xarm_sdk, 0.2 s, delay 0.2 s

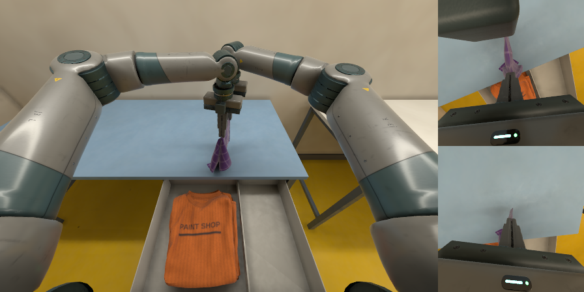R 729 -49 1025, 0 0 -100, -27 -96 0, 2. L 605 -14 1025, 0 0 -100, -27 -96 0, 2. Base. Head 0 45. Camera 139 0 1422, 70 0 -71, 0 -100 0
right.set_servo_cartesian([729.2, -49.1, 1025.5, -180.0, -0.1, -15.7])
right.set_gripper_position(12)
left.set_servo_cartesian([605.1, -14.4, 1025.3, -179.8, 0.1, -15.6])
left.set_gripper_position(14)
base.move(0.0, 0.0, 0.0)
head.move(0.0, 44.9)

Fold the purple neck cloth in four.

right.set_servo_cartesian([724.0, -102.3, 1027.6, -180.5, 0.0, -31.0])
right.set_gripper_position(0)
left.set_servo_cartesian([614.0, -36.6, 1027.6, -179.9, 0.2, -31.0])
left.set_gripper_position(36)
